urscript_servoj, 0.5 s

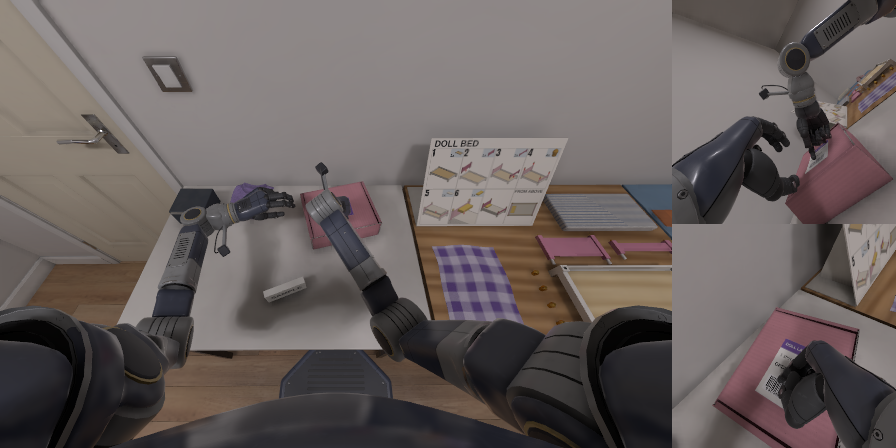R joints -37 31 6 69 -30 -73 118, 586 30 872, 44 48 -76, 38 -87 -32, 0, tips 21 44 80, 16 58 127, 6 44 74, -10 40 66, -22 39 60. L joints 50 31 -48 58 114 -78 -111, 537 155 925, 40 -69 -60, -8 63 -77, 44, tips 15 -17 124, 23 -76 125, 6 -76 125, -10 -40 66, -22 -39 60. Torso joints 638. Base. Head 0 56. Camera 103 1 1488, 56 0 -83, 0 -100 0
servoj([-0.6488, 0.5349, 0.1021, 1.1982, -0.5155, -1.2723, 2.0516]) # right
rq_move(255) # right
set_thumb([0.021, 0.044, 0.080]) # right
set_index([0.016, 0.058, 0.127]) # right
set_middle([0.006, 0.044, 0.074]) # right
set_ring([-0.010, 0.040, 0.066]) # right
set_little([-0.022, 0.039, 0.060]) # right
servoj([0.8719, 0.5417, -0.8409, 1.0182, 1.9892, -1.3679, -1.9292]) # left
rq_move(138) # left
set_thumb([0.015, -0.017, 0.124]) # left
set_index([0.023, -0.076, 0.125]) # left
set_middle([0.006, -0.076, 0.125]) # left
set_ring([-0.010, -0.040, 0.066]) # left
set_little([-0.022, -0.039, 0.060]) # left
set_torso([0.638])
set_base([0.000, 0.000, 0.0000])
set_head([-0.0003, 0.9781])

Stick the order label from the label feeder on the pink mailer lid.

servoj([-0.6498, 0.5333, 0.1024, 1.1764, -0.5107, -1.2577, 2.0589]) # right
set_thumb([0.021, 0.044, 0.081]) # right
set_index([0.016, 0.054, 0.125]) # right
set_middle([0.006, 0.043, 0.075]) # right
set_ring([-0.009, 0.040, 0.066]) # right
servoj([0.8986, 0.5341, -0.8403, 1.0299, 1.9782, -1.3919, -1.9214]) # left
rq_move(137) # left
set_thumb([0.015, -0.018, 0.124]) # left
set_little([-0.021, -0.040, 0.059]) # left
set_base([0.000, 0.000, 0.0003])
